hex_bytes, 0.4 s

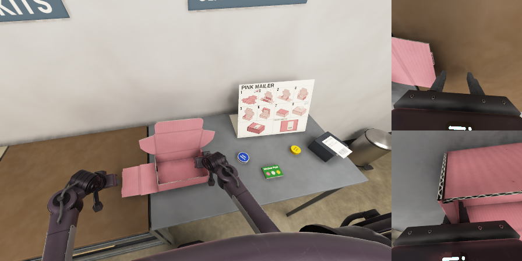R 30 744 412, -23 84 50, -96 -13 -23, 10. L -381 719 282, -8 94 34, -97 0 -23, 50. Base. Head -12 50. Camera 771, 0 77 63, 100 0 0

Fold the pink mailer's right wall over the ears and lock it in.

8017FF7FF800800800EB68008058108008008008B9800800800800800
